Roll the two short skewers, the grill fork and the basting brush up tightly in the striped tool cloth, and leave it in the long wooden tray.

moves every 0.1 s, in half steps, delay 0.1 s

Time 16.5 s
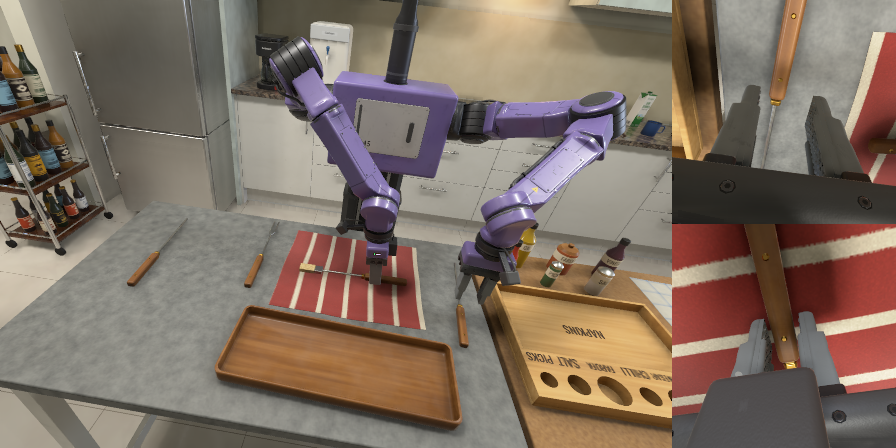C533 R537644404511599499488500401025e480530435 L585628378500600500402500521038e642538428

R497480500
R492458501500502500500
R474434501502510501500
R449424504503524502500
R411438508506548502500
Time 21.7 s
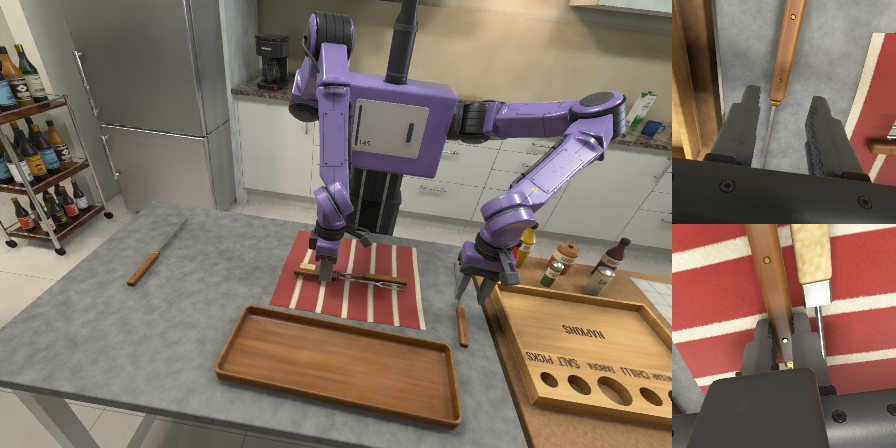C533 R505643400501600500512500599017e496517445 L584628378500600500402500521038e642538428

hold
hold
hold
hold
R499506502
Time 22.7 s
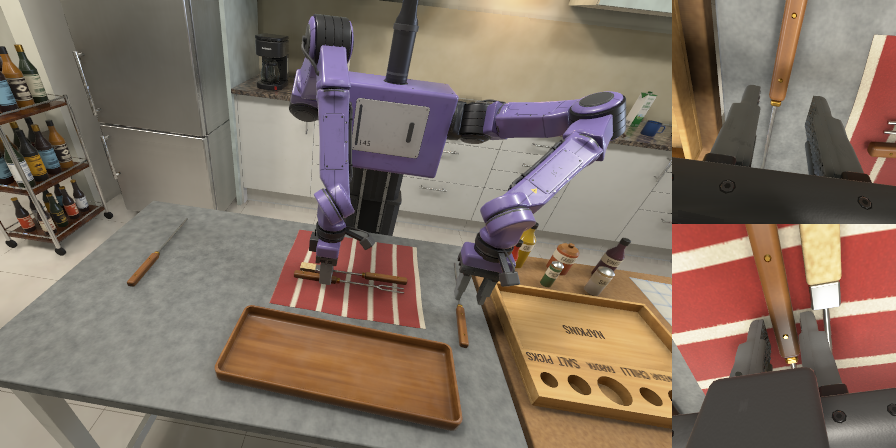C533 R505643400500600500512500599025e495517444 L585631378500600500402500521038e641539427

R492454501500496497500 L502574501500502500500
R474428501500490500500 L503564502
R445426503500478500500 L502542501e499526492
R405448505500462500500 L502522501e502516497
R374474504500448500513 L497508500499500502462
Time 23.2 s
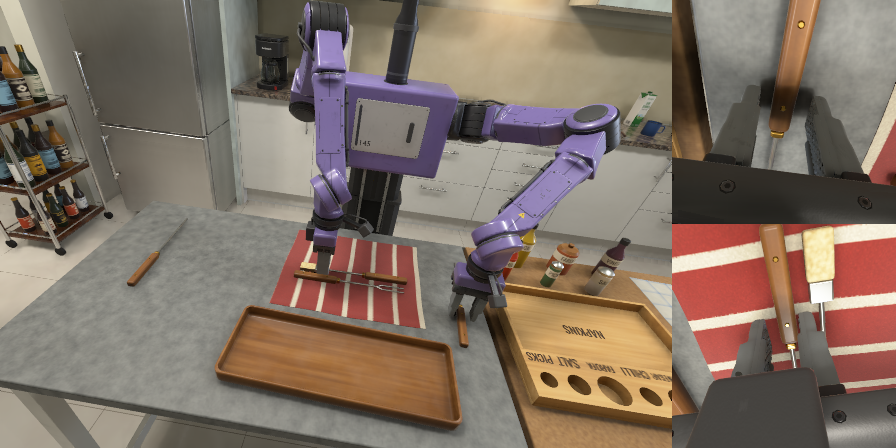C533 R500632401500600500504500600025e488509450 L585644378500600501403500522038e640545424

R355494505500440500500 L498504499
R351498504500438500500
R351498507500438500500e376508521
R354496507502438501500e377514526 L502488501
R354496504500438503500e380520534 L502462501
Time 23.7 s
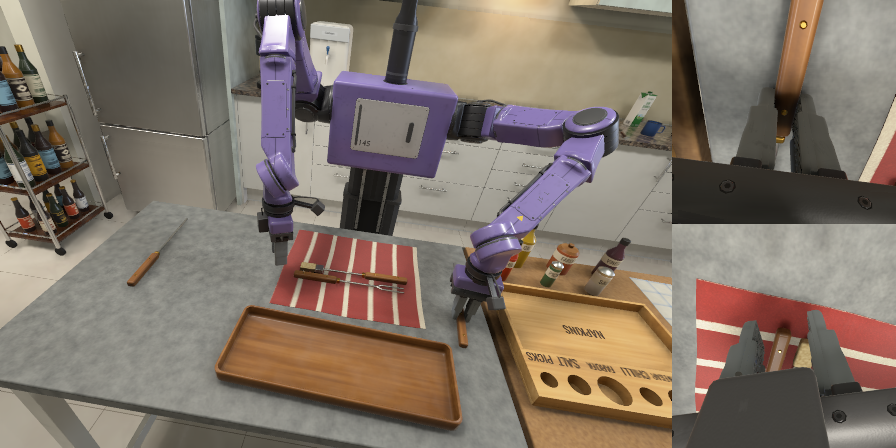C533 R473630402501600500465501594038e467508453 L585645378500600500403500523017e640545424

R354496504500438503500e388526538 L489436501500490500500
R351496504499440502500 L467418507500468500500
R351496507500440500500 L435426516501440498500
R351498507500440500500 L403452521501410498500
R352498505500438500500 L379480526501388498500e394450474
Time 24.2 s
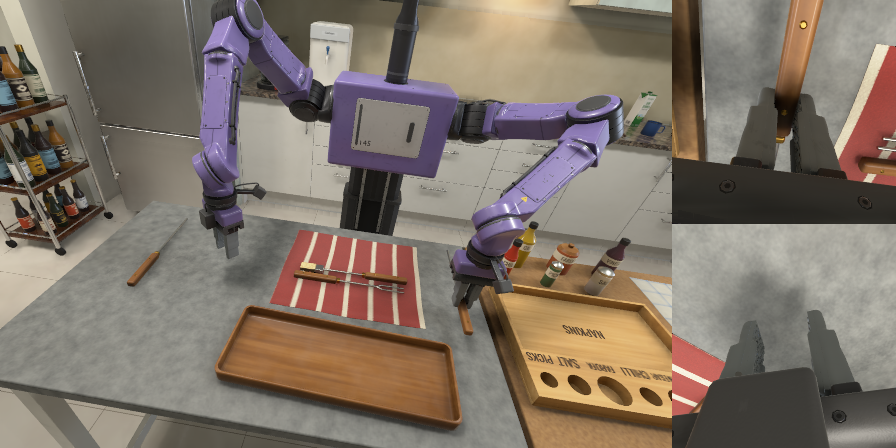C533 R441629403501600500428501569038e442514461 L581633379500600500400500507017e638538426

R351498504499438502500 L369496526500376500500
R354498504499438502500 L368500527500374500500
R356496503499440502500e436564537 L370500529499374502500
R368496505499444502500e448562528 L371506530500376500500
R389496503499454502500e461554518 L375516528499380502500
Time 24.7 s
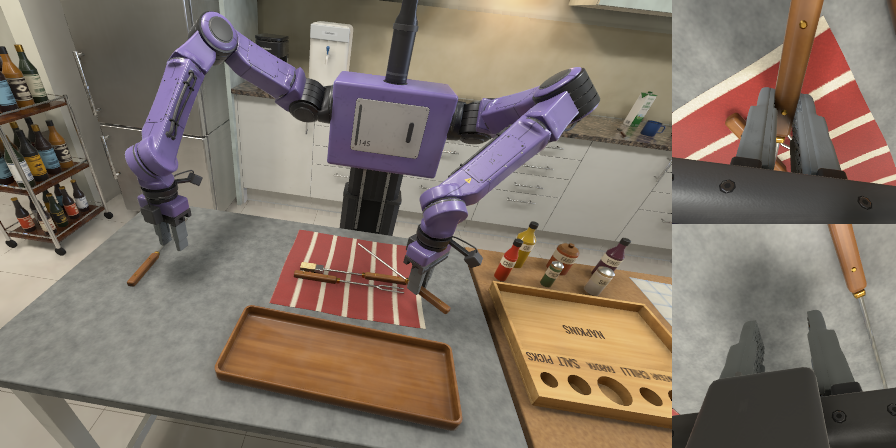C533 R407628404501600500403501525038e423529473 L551630386500600500438500422017e606526422

R422498503500468503500e478536509 L397534522500402500500
R460498500 L436560514499438502500
L472572507500472503500
L497566500
R504498498500500500500 L503544500
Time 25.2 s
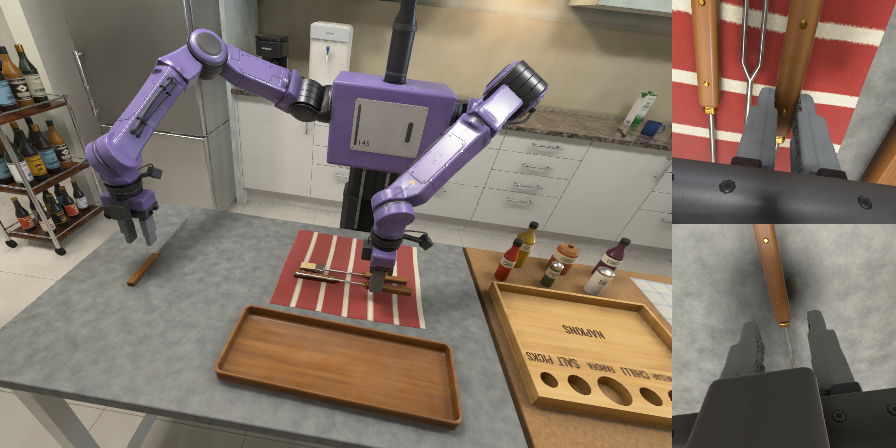C533 R393628404501600500400501507038e420534474 L534639389501600500487500401017e589529422

L503522500500500500500
R499500502
hold
hold
hold
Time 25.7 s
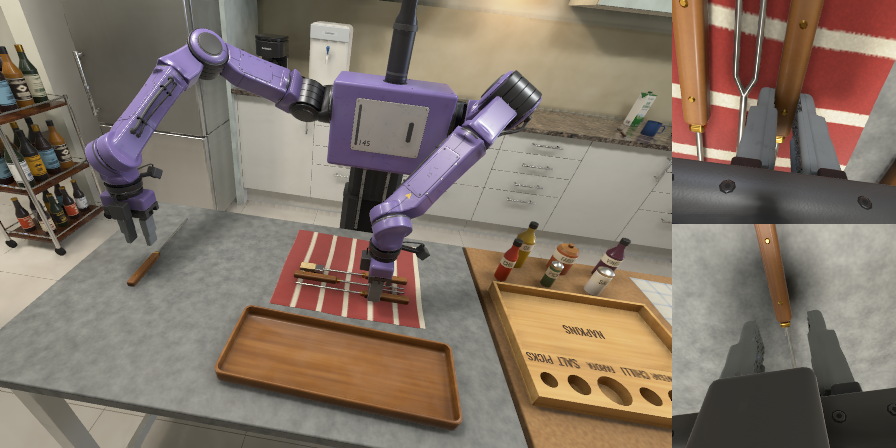C533 R393628404501600500400501507038e420534474 L534645389500600500488500401017e588532420

hold
R503522500 L500500500500500500510
R503546500 L500496500500500500508
R504570498 L500478500
R504576498 L503456500500496500500
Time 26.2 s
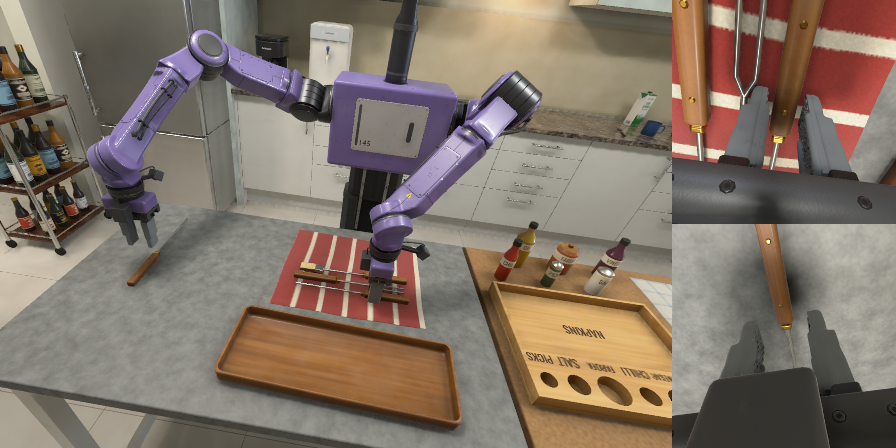C533 R394631404501600500400501507038e420535473 L535645389500600500488500401025e588532420

R504568498 L509436494501472506500
R503552500 L517430491503442512500
R502530501 L527444485508408519500e551458516
R502514501499500502462 L535468481515388524500
R500504500 L537488478521376526500
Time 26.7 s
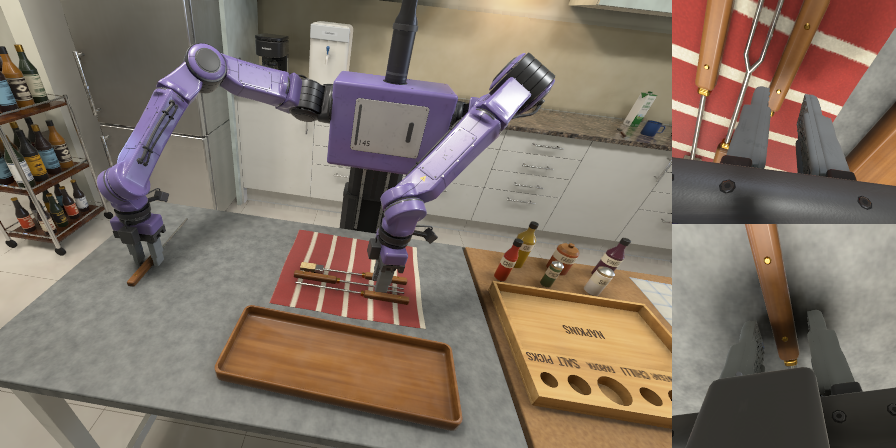C533 R395644404501600500400501507038e420541467 L537633388494600501515501401025e593524424

L538496476525372524500
L537498475530374523500
R500496500 L535498477536376522500
R500474500 L537498475540378523500
R504446501500502500500 L537498478544378521500
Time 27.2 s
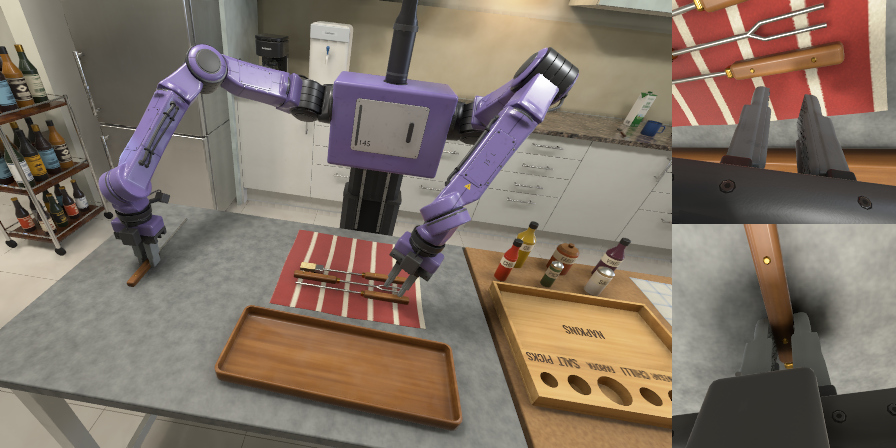C533 R395645404500600500400500507017e420541467 L545631383473596504586525455025e603522424

R524422498500510500500e504454528 L540498478550380520500
R553416500500522500500 L539498479554382521500
R592438498500538500500 L540498478560386521500
R624466496501552498500 L537500478565388520500
R645488495501560498500 L537500475571392519500e545528494
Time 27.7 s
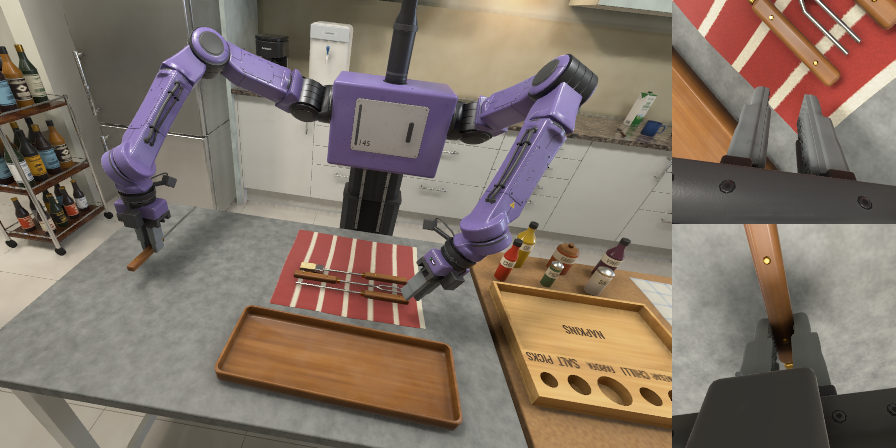C533 R402631404500600499402500518017e422531472 L553631378454588506579538549025e614524424

R652496496501562498500 L535500477571396519500
R654496497501564498500 L530500480563414516500
R652496498501564498500e586444453 L524500485551434512500
R652496498501564498500e594452453 L514498491531460506500
R652498496501564498500e600458455
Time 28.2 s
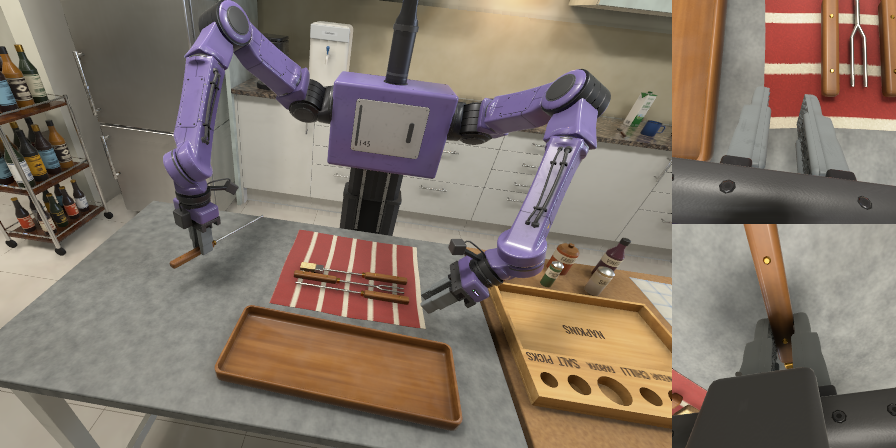C533 R436629403500600500423500564017e442515461 L560631373437577508517503599025e622529422

R652498496501564498500e608464457
R652498496498564499500e614470464 L500500500500500500500
R655496495498564499500e617476469
R655496495498562499500e618482474
R655496495501562498500
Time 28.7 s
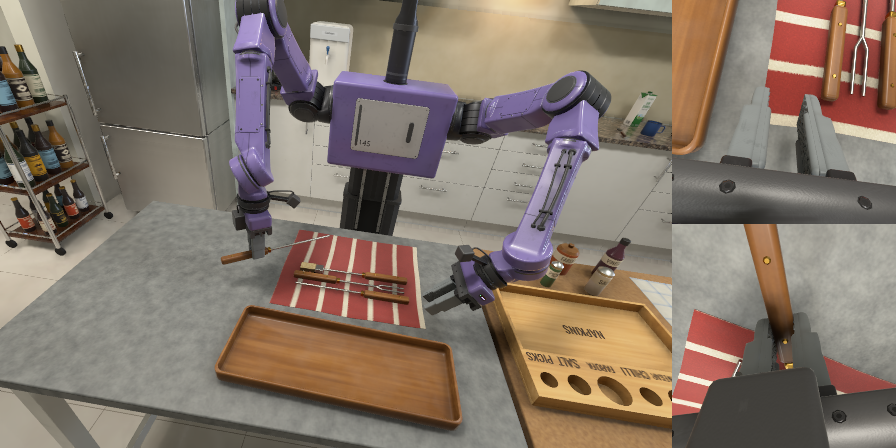C533 R469629401500600500461500592017e467508454 L560631373436577508512500599025e622529422

R654498497501562498500
R651502497501562498500
R641510497498558499500
R602536498498542499500
R560560498498524499500
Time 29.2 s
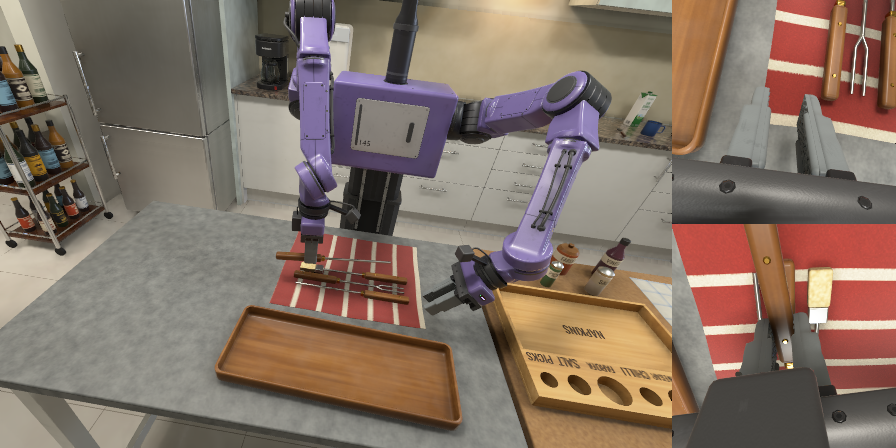C533 R500629401500600500505500600017e492509451 L561631373436577508512500599025e622529422

R521564499
R504552498
R498528499
hold
R502502501500500500500
